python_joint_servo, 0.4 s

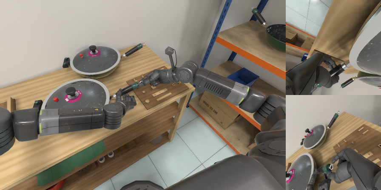R joints 31 57 -40 104 70 -40 85, 509 -207 155, 14 88 -45, 84 -35 -42, 16, tips 15 25 124, 15 69 125, 7 43 73, -10 42 65, -21 40 59. L joints 75 8 -112 92 8 -50 -53, 519 -111 107, 97 -25 -2, 13 44 89, 24, tips 16 -27 124, 24 -66 126, 7 -66 125, -10 -43 55, -22 -42 51. Torso joints 385. Base. Head -22 50. Camera 64 -32 633, 60 -24 -77, -38 -93 0
right.servo_j([0.544, 1.002, -0.704, 1.807, 1.218, -0.704, 1.484])
right.gripper.move(0.016)
right.move_thumb(0.015, 0.025, 0.124)
right.move_index(0.015, 0.069, 0.125)
right.move_middle(0.007, 0.043, 0.073)
right.move_ring(-0.010, 0.042, 0.065)
right.move_little(-0.021, 0.040, 0.059)
left.servo_j([1.312, 0.136, -1.961, 1.606, 0.144, -0.881, -0.921])
left.gripper.move(0.024)
left.move_thumb(0.016, -0.027, 0.124)
left.move_index(0.024, -0.066, 0.126)
left.move_middle(0.007, -0.066, 0.125)
left.move_ring(-0.010, -0.043, 0.055)
left.move_little(-0.022, -0.042, 0.051)
torso.move(0.385)
base.move(0.000, 0.000, 0.000)
head.move(-0.385, 0.871)

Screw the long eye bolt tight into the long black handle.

right.servo_j([0.457, 1.013, -0.709, 1.730, 1.612, -0.361, 0.688])
right.move_middle(0.007, 0.044, 0.074)
right.move_ring(-0.010, 0.041, 0.065)
right.move_little(-0.022, 0.039, 0.060)
left.servo_j([1.313, 0.138, -1.960, 1.607, 0.144, -0.880, -0.920])
left.gripper.move(0.009)
left.move_thumb(0.018, -0.042, 0.120)
left.move_index(0.023, -0.060, 0.124)
left.move_middle(0.006, -0.054, 0.120)
left.move_ring(-0.010, -0.043, 0.056)
left.move_little(-0.021, -0.042, 0.051)
